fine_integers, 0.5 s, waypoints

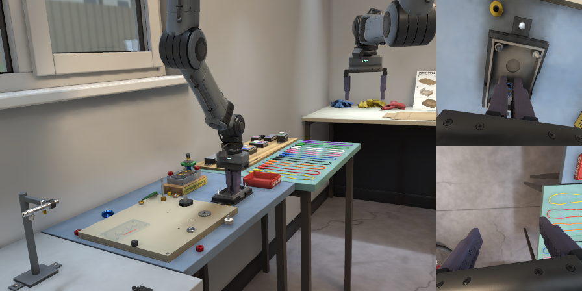R 508 -95 1100, 0 0 -100, 0 100 0, 94. L 310 282 825, -1 1 -100, 13 99 1, 12. Base. Camera -828 -188 1239, 89 40 -21, 40 -91 -6
50765,-9537,109952,2,31415,0,9400,30976,28242,82477,-2069,-31274,-120,1166,0,0,0

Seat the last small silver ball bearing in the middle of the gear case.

50762,-9537,109949,2,31416,0,9400,30965,28239,82311,-2069,-31271,-120,2665,-1,-6,2
